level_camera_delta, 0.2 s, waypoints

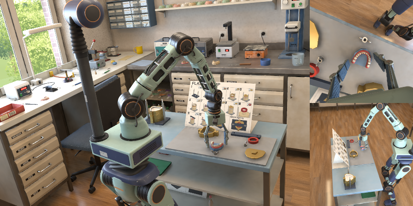R 229 854 1505, 0 100 0, -99 0 -12, 89. Base. Camera 893, -5 36 93, 99 13 0

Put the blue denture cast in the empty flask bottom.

R500499500500499500475 B500500500
